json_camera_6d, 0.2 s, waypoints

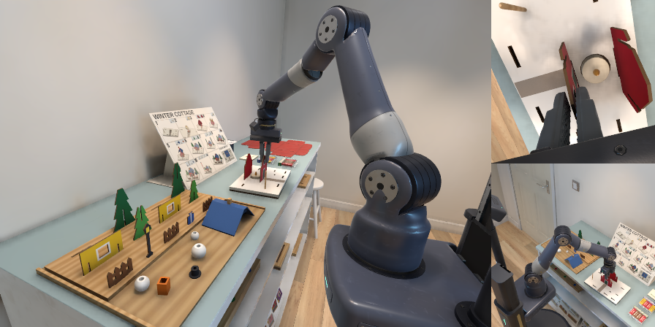R 74 -18 922, -3 95 30, -95 -13 30, 10. Base. Camera 356, 3 -95 -30
{"arm": {"position": [0.074, -0.018, 0.922], "rotation": [-0.320, 0.277, -0.906, -0.947, -0.128, 0.295], "gripper": 0.010}, "base": [0.000, 0.000, 0.000]}

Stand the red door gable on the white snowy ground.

{"arm": {"position": [0.073, -0.017, 0.922], "rotation": [-0.320, 0.276, -0.906, -0.947, -0.128, 0.295], "gripper": 0.012}, "base": [0.000, 0.000, 0.000]}
